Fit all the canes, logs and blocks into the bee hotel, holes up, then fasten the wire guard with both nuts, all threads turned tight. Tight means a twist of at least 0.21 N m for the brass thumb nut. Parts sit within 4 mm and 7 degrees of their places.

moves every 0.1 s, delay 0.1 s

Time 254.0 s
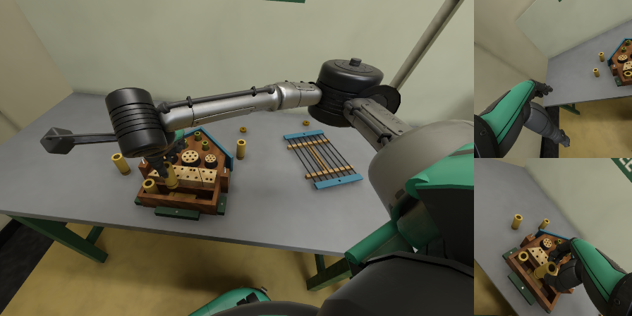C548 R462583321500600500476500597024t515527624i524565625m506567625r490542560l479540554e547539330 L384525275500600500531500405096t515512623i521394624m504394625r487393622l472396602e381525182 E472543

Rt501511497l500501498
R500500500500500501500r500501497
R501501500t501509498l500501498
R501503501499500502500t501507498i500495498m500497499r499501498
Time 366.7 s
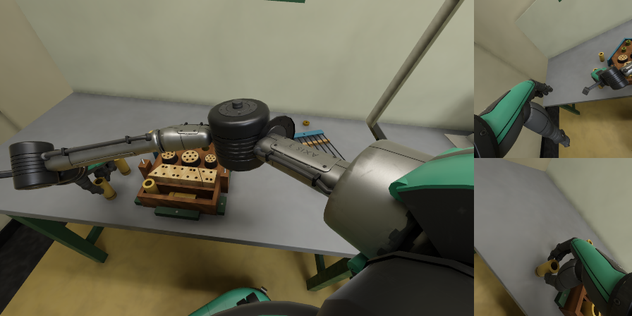C548 R413608324502600500476500597023t515528624i524567625m506566625r490543557l478542552e503549312 L384525275500600500531500405096t515512623i521394624m504394625r487393622l472396602e381525182 E472543

Ri499494499
Rt501508498i499496499m500497499l500500499
Rt500502499i500498499m500499499l500500501
Rt500499500i500500499m500501500
Rt500499500i500501500l500500501
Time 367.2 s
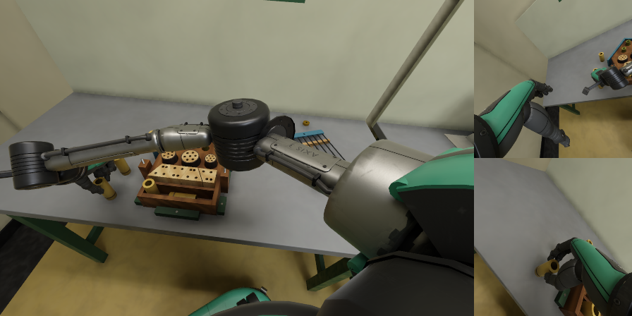C548 R413608324502600500476500597024t515528625i524567625m506566625r490543556l478542551e503549312 L384525275500600500531500405096t515512623i521394624m504394625r487393622l472396602e381525182 E472543

Rt500498500i500502500m500502500
Rt500498500i500503501m500503500
Rt500494500i500506500m500506500r500499502l500500501
Rt500489500i500511500m500510500r500497503l501499504
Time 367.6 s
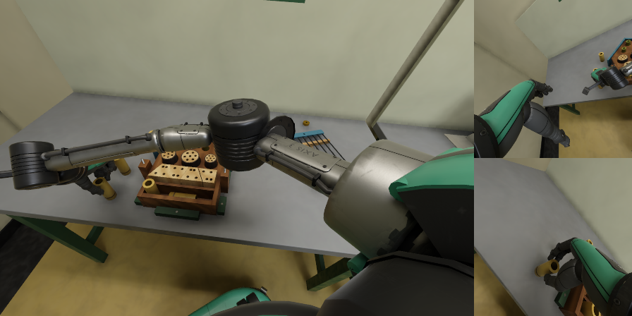C548 R413608324502600500476500597029t515525625i524570625m506569625r490543556l478542552e503549312 L384525275500600500531500405096t515512623i521394624m504394625r487393622l472396602e381525182 E472543

Rt500489500m500510500r500498506l500499503
Rr500500504l501498505
Ri499502500r500500503
Rr500500502l501499503
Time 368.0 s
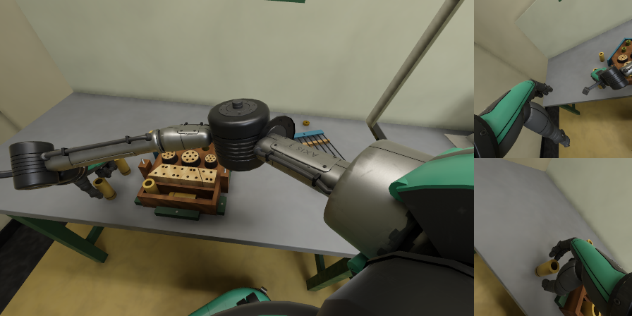C548 R413608324502600500476500597051t515514625i524580625m506580625r490541562l478540557e503549312 L384525275500600500531500405096t515512623i521394624m504394625r487393622l472396602e381525182 E472543

Rr500500502
Rr500500502l500500501
Rr500500502l500500501
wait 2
R500493500
R500483500
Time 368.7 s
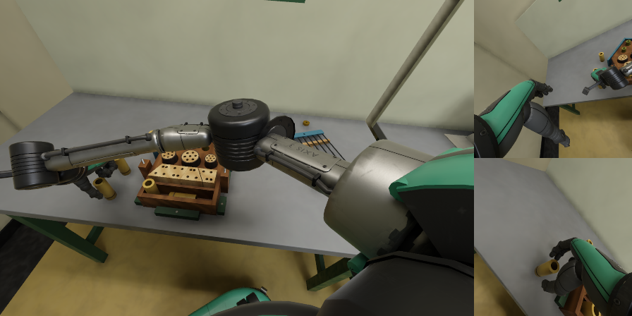C548 R413608324502600500476500597052t515514625i523580625m506580625r490541565l478539559e503549312 L384525275500600500531500405096t515512623i521394624m504394625r487393622l472396602e381525182 E472543

R500468500
R500458500
R500456500499500501500e502479506
R500462500
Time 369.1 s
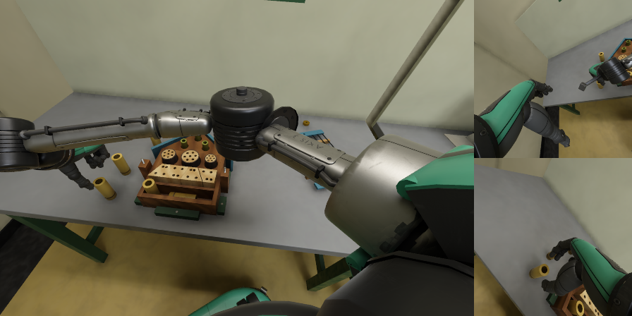C548 R413595324501600500476500597052t515514625i523580625m506580625r490541565l478539559e503544313 L384525275500600500531500405096t515512623i521394624m504394625r487393622l472396602e381525182 E472543

R500473500500500501500
R500483500
R501492500
hold
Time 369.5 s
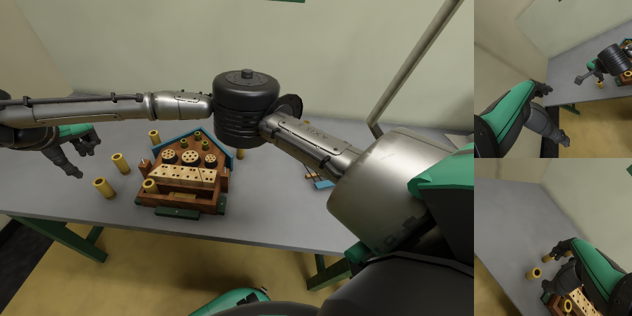C548 R413585324500600500476500597052t515514625i523580625m506580625r490541565l478539559e504539315 L384525275500600500531500405096t515512623i521394624m504394625r487393622l472396602e381525182 E472543

hold
hold
R499506500t500501500i500499500m500499500
R499514500t501505499i500498500m500498499
R499524500t500502500m500498500
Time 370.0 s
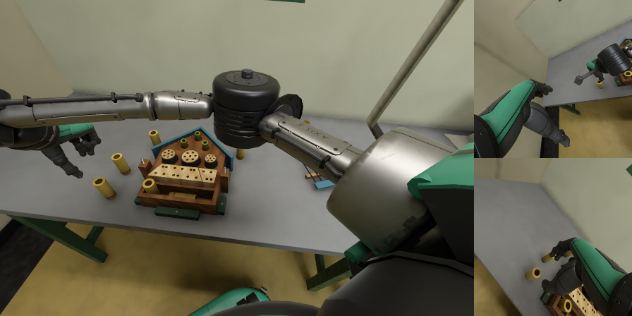C548 R413586324500600500476500597051t515514625i523580625m506580625r490541565l478539559e504539315 L384525275500600500531500405096t515512623i521394624m504394625r487393622l472396602e381525182 E472543

R500528500t500502500i500499500m500499500
R501523500t500505500i500497500m500497500r500500499l501500499
R500513500501500501500t500501500i501500500m500500501r500500501l501500500
R500506500t500504500i500497500m500498500r500499500
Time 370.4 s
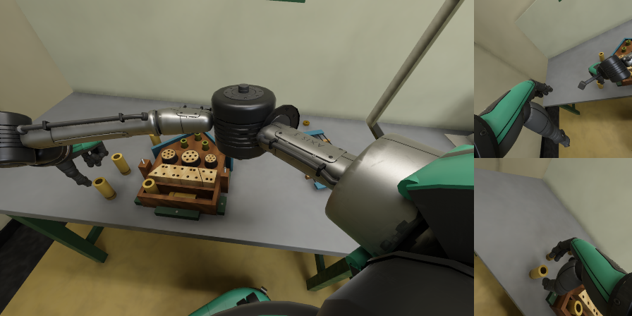C548 R412596324500600500476500597044t515519624i523577625m506577625r490541565l479539559e504543314 L384525275500600500531500405096t515512623i521394624m504394625r487393622l472396602e381525182 E472543

R500504500t500498500i500499500r500500501
hold
Rt500498500
hold
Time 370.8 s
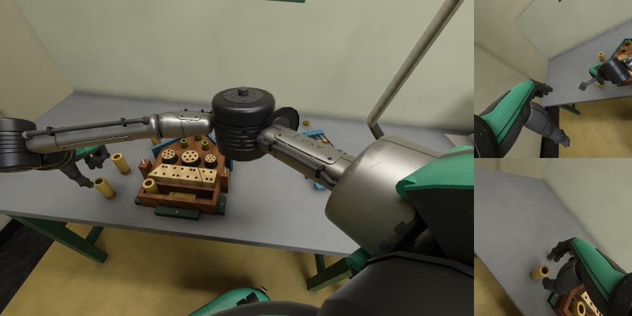C548 R412597325500600500476500597044t515517624i524576625m506576625r490540566l479539559e504545313 L384525275500600500531500405096t515512623i521394624m504394625r487393622l472396602e381525182 E472543

hold
R501505499t500502500i500499500
R501511499499501499500t500507499i500497500m500497500r500500499l500500499e499503498
R501516500t500504500i500496500m500496500r499500500l499500500e499504498
R500516500t500504500i500498500m500498500l500500499e499504498
R501514500t500500501i500499500m500499500r500500501l500500501
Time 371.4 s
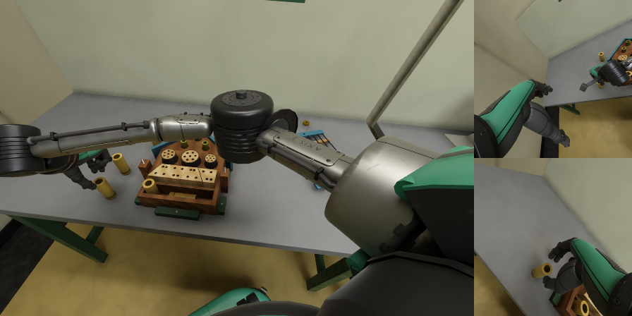C548 R413601324500600499477501597037t515522624i524574625m506574625r490540566l479539559e503546313 L384525275500600500531500405096t515512623i521394624m504394625r487393622l472396602e381525182 E472543

R500509500t500501500i500499500m500499500
Rt500506499i500496500m500496500r500500499l500500499
Rt500501500i500501500m500500501r500500499l501500500
Rt500506499i500498500m500498500l500500499
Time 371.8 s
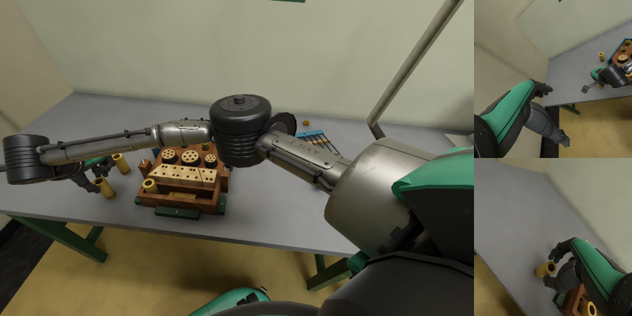C548 R413605324500600499477501597033t515524624i524571625m506572625r490540566l478539560e503547312 L384525275500600500531500405096t515512623i521394624m504394625r487393622l472396602e381525182 E472543

Rt500500501i500498500m500498500r500500501l500500501
Rt500503500i500496500m500494500
Ri500496500
Rt500503499i500499500m500499499
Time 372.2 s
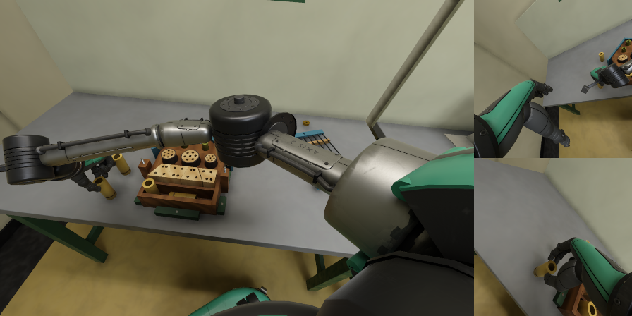C548 R413605324500600499477501597027t515527624i524569625m506569625r490540566l478539560e503547312 L384525275500600500531500405096t515512623i521394624m504394625r487393622l472396602e381525182 E472543

Rt501509498i500497499m500498498r500500498l501500498
Rt501513497i499496499m500496498r500500497
Rt501511497i499495498l501501497
Rt500508498i499495499r500500497l501500497
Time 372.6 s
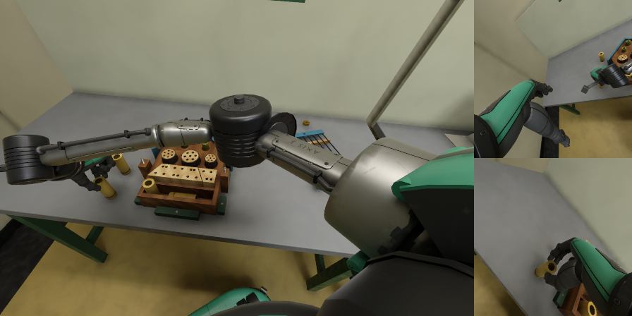C548 R413605324500600499477501597023t515529624i524568625m506568625r490540565l479539558e503547312 L384525275500600500531500405096t515512623i521394624m504394625r487393622l472396602e381525182 E472543

Rr500500497l501500497
Rr500500497l500500498
Rr500500497l500500498
hold
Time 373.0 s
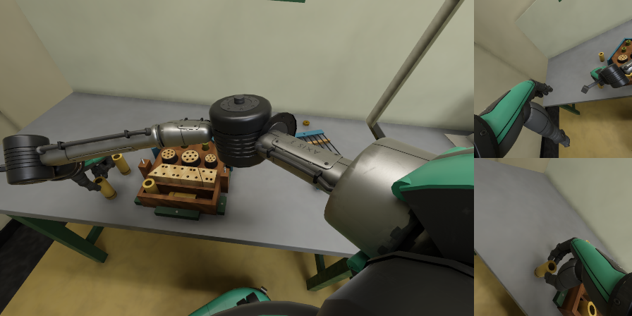C548 R413605324500600499477501597023t515529624i524568625m506567625r490540561l479540555e503547312 L384525275500600500531500405096t515512623i521394624m504394625r487393622l472396602e381525182 E472543

Rr500501497l500501498
hold
hold
R501494500r500501498l500501498
R501486500
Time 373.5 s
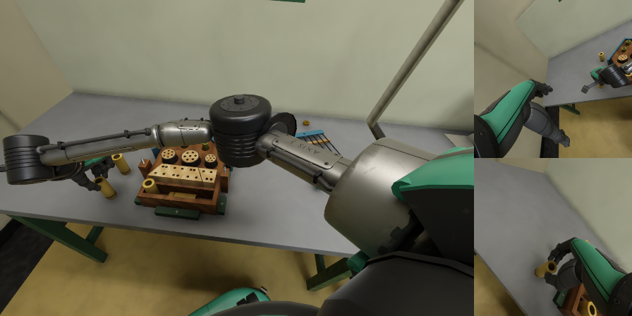C548 R413605324500600499477501597023t515529624i524568625m506567625r490541558l478540553e503547312 L384525275500600500531500405096t515512623i521394624m504394625r487393622l472396602e381525182 E472543

R500470500
R500456499r499502499
R504444499e504474507
R512441499e509463511
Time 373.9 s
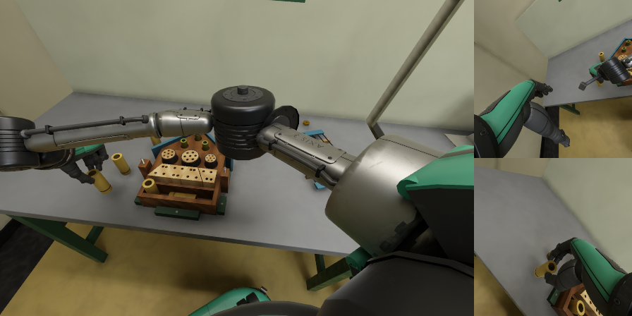C548 R413594324500600500477500597023t515529624i524568625m506567625r490542556l478541551e504543314 L384525275500600500531500405096t515512623i521394624m504394625r487393622l472396602e381525182 E472543

R532453498t500509498i499494499m500495499e528468521
R552472496t501511497e544482527
R565489496t501512497i499493498m500494498e554496528
R568496496e556501523
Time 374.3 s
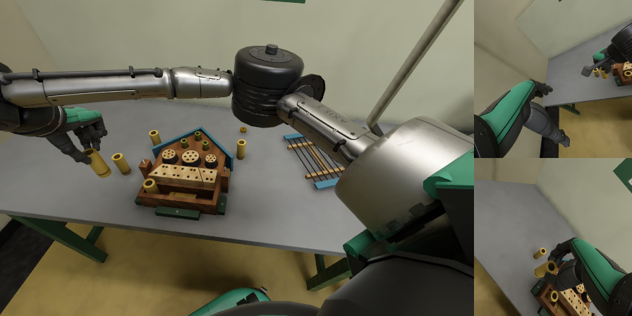C547 R424576324500600500477500597023t515529624i523568625m506567625r490543556l478541551e514532322 L384525275500600500531500405096t515512623i521394624m504394625r487393622l472396602e382525182 E472543

R567502495t501511497i500494498m500495498e557504518
R563504495e556504513
R553511496
R540516497500500499500
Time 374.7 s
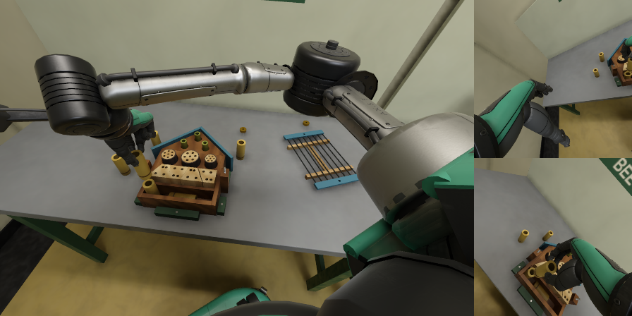C548 R451575322499600500477500597023t515529624i524567625m506567625r490543556l478541551e536532329 L384525275500600500531500405096t515512623i521394624m504394625r487393622l472396602e381525182 E472543

R523516498
R510512499
R503508499
R500505500
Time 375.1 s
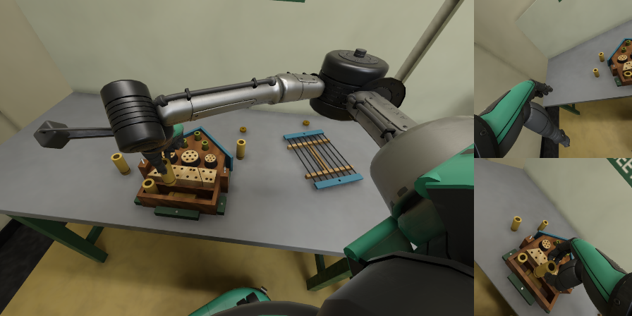C548 R462581321500600500477500597023t515529624i524567625m506567625r490543556l478541551e547535330 L384525275500600500531500405096t515512623i521394624m504394625r487393622l472396602e381525182 E472543

R500502500
hold
hold
R501503500499500500500
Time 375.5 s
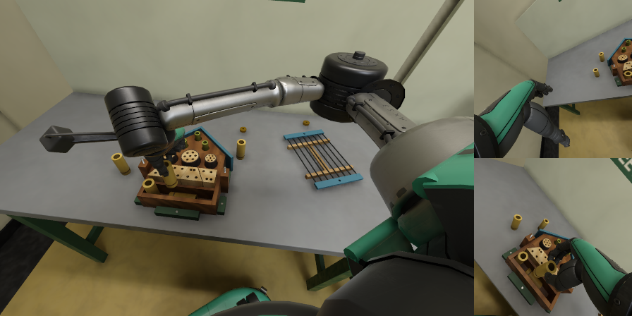C548 R462582321500600500477500597023t515529624i524567625m506567625r490543556l478541551e547536330 L384525275500600500531500405096t515512623i521394624m504394625r487393622l472396602e381525182 E472543

R502506501499500501500
R502510501
R501512500
R498512500
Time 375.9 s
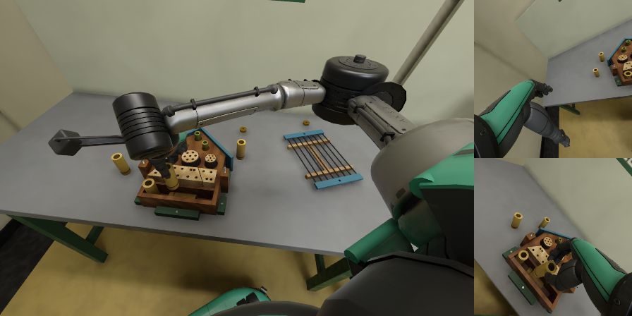C548 R463585321499600499476501597023t515529624i524567625m506567625r490543556l478541551e548537330 L384525275500600500531500405096t515512623i521394624m504394625r487393622l472396602e381525182 E472543

R496511500
R497508500
R498504500
R499501500
